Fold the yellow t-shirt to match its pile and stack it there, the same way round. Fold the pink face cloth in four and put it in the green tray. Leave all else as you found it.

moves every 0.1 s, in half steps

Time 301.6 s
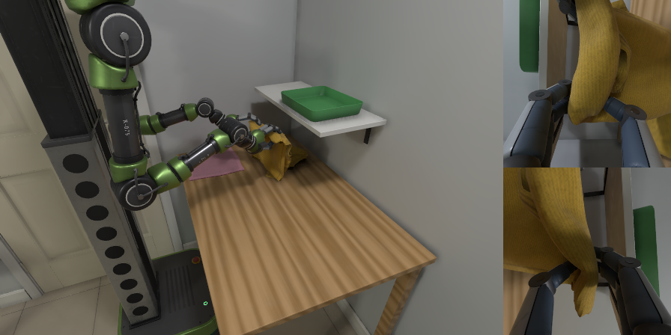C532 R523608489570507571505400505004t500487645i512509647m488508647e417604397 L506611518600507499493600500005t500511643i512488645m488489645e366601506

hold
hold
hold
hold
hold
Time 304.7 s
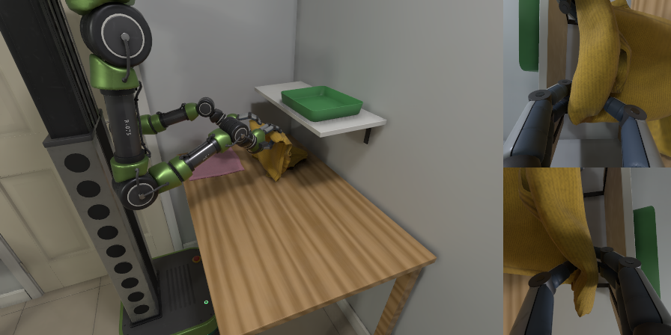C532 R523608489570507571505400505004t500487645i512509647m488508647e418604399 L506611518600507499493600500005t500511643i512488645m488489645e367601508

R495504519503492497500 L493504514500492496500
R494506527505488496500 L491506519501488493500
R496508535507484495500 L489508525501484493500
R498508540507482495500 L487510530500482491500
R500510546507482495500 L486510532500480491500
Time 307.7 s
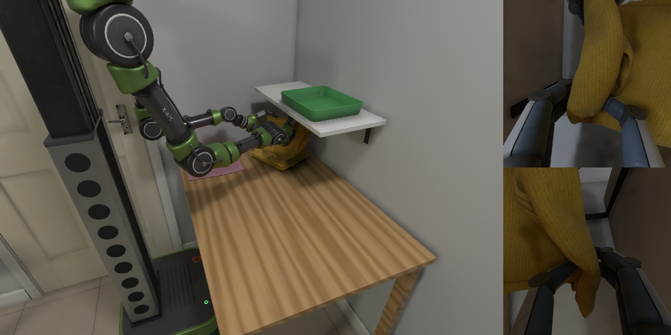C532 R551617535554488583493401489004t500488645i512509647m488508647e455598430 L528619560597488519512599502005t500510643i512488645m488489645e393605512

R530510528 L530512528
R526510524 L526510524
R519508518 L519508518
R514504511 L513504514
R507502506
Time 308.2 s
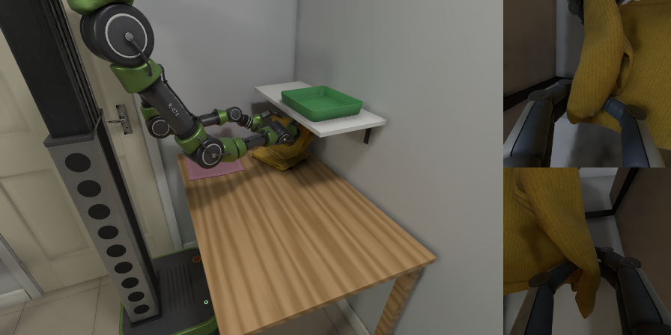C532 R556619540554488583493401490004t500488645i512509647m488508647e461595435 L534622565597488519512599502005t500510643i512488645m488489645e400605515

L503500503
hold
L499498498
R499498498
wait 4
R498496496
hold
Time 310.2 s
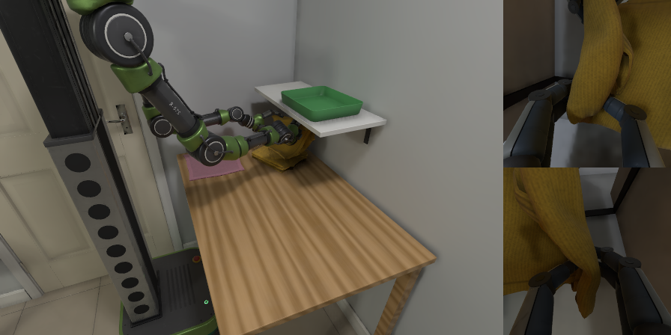C532 R559619541554488583493401490004t500488645i512509647m488508647e463593437 L536622566597488519512599502005t500510643i512488645m488489645e402604516

R532498512 L532498512
R532500512 L532498514
R527504512498500501500 L528504514
R520510511 L523510514501500502500
R512520508496500502500 L514520511500500504500
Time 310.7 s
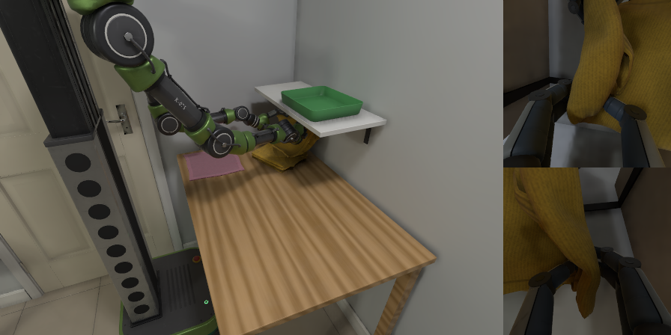C532 R565620544554488584494401490004t500488645i512509647m488508647e469589441 L542623569597488519512599502005t500510643i512488645m488489645e408603519

R506528504495500504500 L508526508501500506500
R500534500493500505500 L499530503499500507500
R494532496492500506500 L495530498498500510500
R488530492492500506500 L488528492498500510500
R482530488490500507500 L484526489499500512500
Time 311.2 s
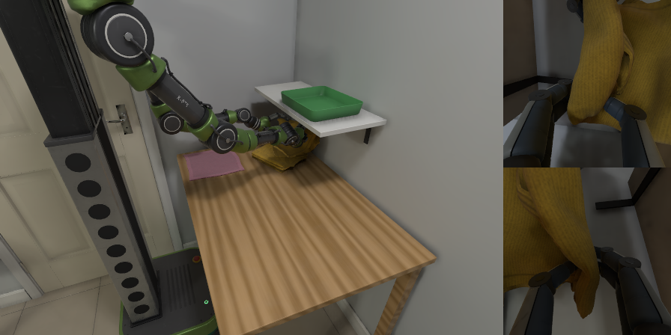C532 R565627545554494584497400495004t500488645i512509647m488508647e471587443 L543629570598494519506600501005t500510643i512488645m488489645e410603520

R478528485490500507500 L479524487499500512500
R476524484488500507500 L479520487497500512500
R476522484488500507500 L477522486497500514500
R474522485488500507500 L477520486497500514500
R475522483488500507500 L476520484497500514500
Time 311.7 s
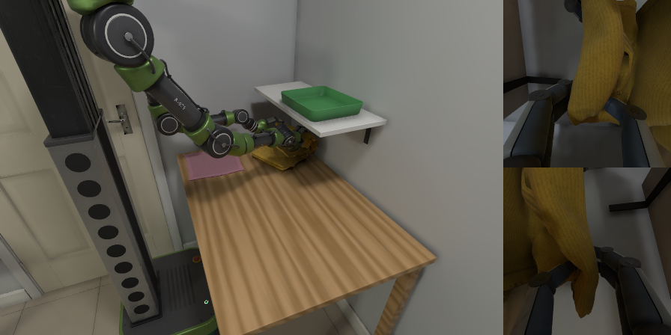C532 R561633542554503584502400503004t500488645i512509647m488508647e468590441 L538634568598503519497600499005t500510643i512488645m488489645e407603519

R473524483488500507500 L476520484497500514500
R474522481488500507500 L476518484497500514500
R475520483488500507500 L476518484497500514500
R474520481486500508500 L475518483497500514500
R472520482486500508500 L475518483497500514500
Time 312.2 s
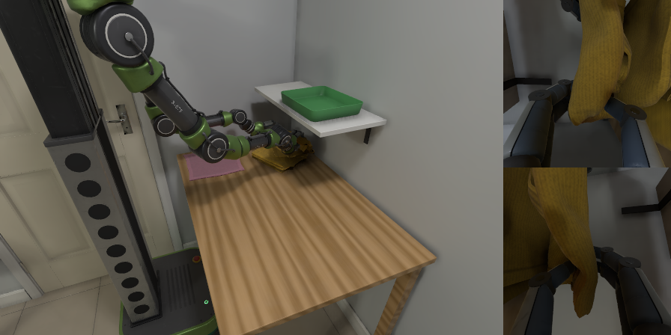C532 R556638539554513583507401511004t500487645i512509647m488508647e464593438 L534639565597513519487599497005t500510643i512488645m488489645e404604517

R472518482486500508500 L474518481497500514500
R472518482487500510500 L474516481496500517500
R474516481486500508500 L474514481496500517500
R472516482486500508500 L475514483496500517500
R471518480486500508500 L475514483497500514500
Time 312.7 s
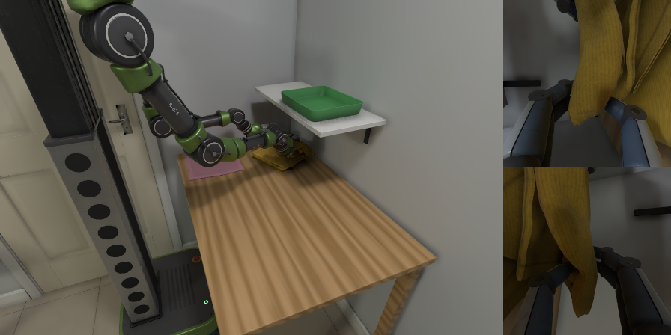C532 R550642535553525581513403521004t500487645i512509647m488508647e460595436 L529643561595525519476597495005t500511643i512488645m488489645e401604515

R471516480487500510500 L472514482497500514500
R471514480487500510500 L472514482497500514500
R471514480486500508500 L474512481498500516500
R475512483488500507500 L478510484497500514500
R481510486492500506500 L483506486499500512500
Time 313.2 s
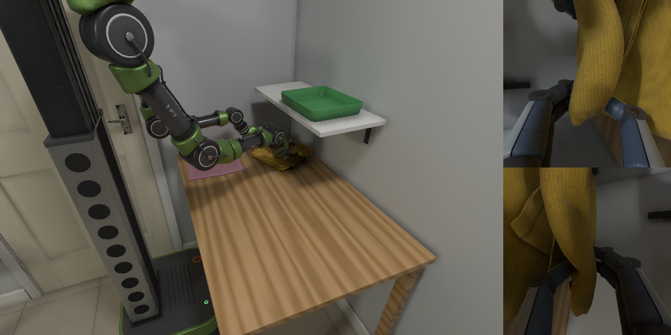C532 R545646531551535579519406530004t500487645i512509647m488508647e457597434 L523646558592535518466594493005t500511643i512489645m488490645e399605514

L488504492
R493502494
R497500497498500501500
hold
L499498498
hold
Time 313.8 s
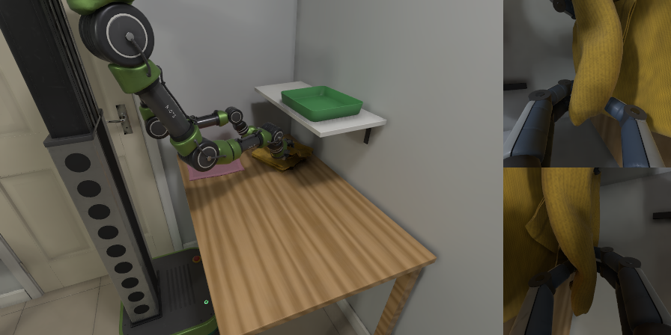C532 R543647530550538578521407532004t500487645i512509647m488508647e457597433 L522647557591538518463593493005t500511643i512489645m488490645e398605514

hold
hold
L499498498
hold
hold
L499498498
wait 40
R496498495496500502500 L496498495499500503500
R490500493495500502500 L490500493498500505500
R484504489490500507500 L487502490499500512500
R481508486486500508500 L482506488497500514500
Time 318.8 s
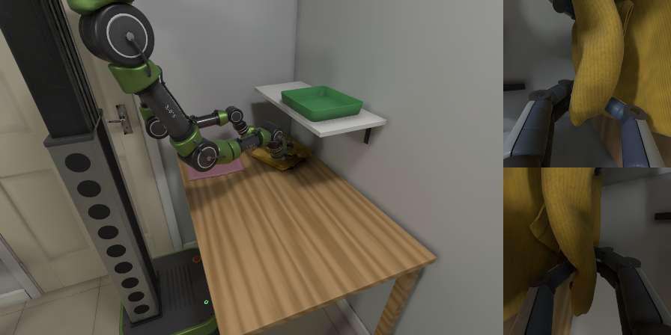C532 R542647530550540577522408534004t500487645i512509647m488508647e456597433 L521647556590540518461592492005t500511643i512489645m488490645e398605514

R479510487485500511500 L481508486497500519500
R478512485483500512500 L479510487495500519500
R479512487483500512500 L481512486496500521500
R481512486482500510500 L482514488495500519500
R484512489484500509500 L484512489496500517500
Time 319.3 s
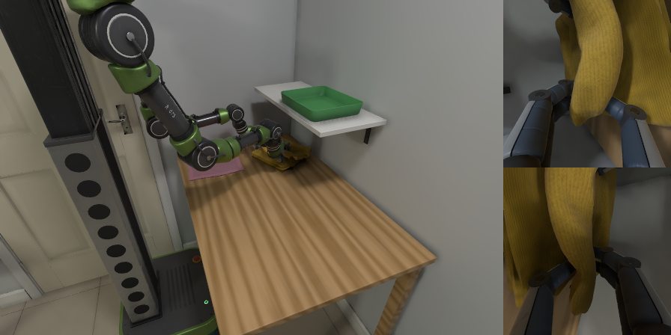C532 R538650527546552572528415544004t500487645i512509647m488508647e456597434 L518650553584552517449585490005t500511643i512489645m488490645e399605514

R488510492488500507500 L488510492497500514500
R491506495 L493506494
hold
hold
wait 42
R499498498500500500500t500533479i500475486m500475485 Lt500492496i500506498m500505498
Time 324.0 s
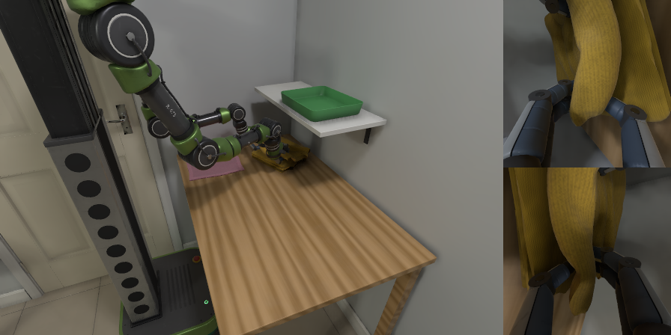C532 R537652526545557569531418548004t500487645i512509647m488508647e457596435 L516652553580558516444582489005t500511643i512489645m488490644e401604515

R499498498502500499500t500507495i500500497m500501497 L500496500501500497500t500510501i500489502m500488502
R500496500504500498500t500476501i500528501m500530501 L500496500500500496500t500530503i500471503m500470503
R500494500505500496500t500466500i500535500m500537500 L502494499501500493500t500534502i500467501m500466501
R498494501505500496500t500462500i500537499m500536500 L499496498501500493500t500534500i500475500m500475500
R497500499505500496500t500467498i500518499m500518499 L499502498502500495500t500530499
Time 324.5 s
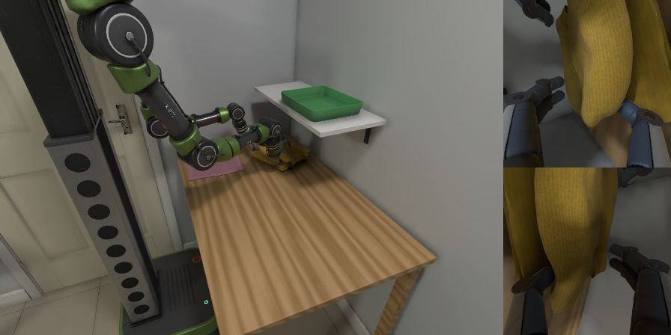C532 R537649527546554571529416545063t500465645i512545647m488544647e456597434 L517649553583554516447584490061t500535645i512457647m488457647e400604514

R497504499505500498500t500470497i500506499m500506499 L497504499502500495500t500528498
R498508496505500498500t500472497i500499500 L497506499500500496500t500527498
R498510495505500498500t500473497m500499500 L496508500501500493500t500527498
R496512495505500498500t500474497 L496508500501500493500t500527498
R495512493505500496500t500474497 L495510498501500493500t500527497
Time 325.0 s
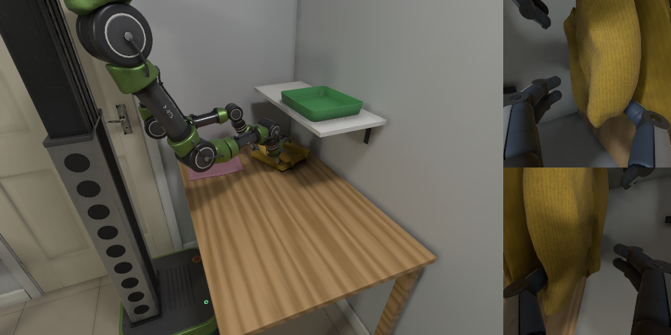C532 R538647527548548573526413541073t500456644i512547646m488546647e455597433 L518648553586549517452587490072t500544645i512454647m488454647e398605514

R495512493505500496500 L495510498501500493500t500526497
R494512492505500496500t500475497 L493510499501500493500t500526497
R494512492507500497500t500475497 L490510498501500493500
R493512490507500497500 L490510498501500493500
R493512490507500497500t500477497 L490512498501500493500t500523496
